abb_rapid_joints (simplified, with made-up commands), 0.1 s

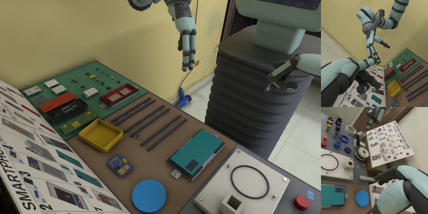R joints 52 45 -36 121 92 -98 51, 426 -78 309, 0 0 -100, 64 77 0, 81, tips 13 -10 103, 18 89 104, 3 90 105. L joints 36 53 -21 106 131 -76 -23, 439 144 317, 2 -44 -90, -16 88 -44, 0, tips 41 -74 75, 12 -53 107, 5 -38 66. Torso joints 322. Base. Camera 804 197 537, -56 -52 -64, -69 73 1
T_ROB_R: MoveAbsJ [52.3,44.8,-36.2,121.5,91.8,-97.9,50.7], v10, fine, tool0;
T_ROB_R: g_MoveTo 80.6;
T_ROB_R: Set_thumb [12.6,-10.4,103.3];
T_ROB_R: Set_index [17.8,89.0,104.3];
T_ROB_R: Set_middle [3.4,89.6,105.3];
T_ROB_L: MoveAbsJ [36.1,53.4,-21.2,105.5,130.6,-75.6,-23.0], v10, fine, tool0;
T_ROB_L: g_MoveTo 0.0;
T_ROB_L: Set_thumb [41.3,-74.4,75.3];
T_ROB_L: Set_index [12.5,-52.6,107.5];
T_ROB_L: Set_middle [5.0,-37.6,66.2];
Set_torso [322.1];
Set_base [0.0,0.0,0.0];

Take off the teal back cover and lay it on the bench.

T_ROB_L: Set_thumb [21.4,-39.0,68.2];
T_ROB_L: Set_index [12.0,-45.7,106.0];
T_ROB_L: Set_middle [5.2,-36.8,63.7];
Set_base [0.0,-0.2,0.0];
